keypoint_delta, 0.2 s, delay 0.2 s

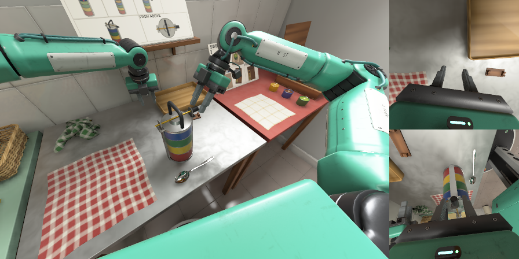R 11 270 367, -42 86 -29, 57 1 -82, 40. L -209 342 494, -6 98 18, 95 0 32, 41. Base. Camera 485, 0 73 68, 100 0 0

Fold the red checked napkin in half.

R549468494529516501565529544 L499501499500499501499499504 B500500500
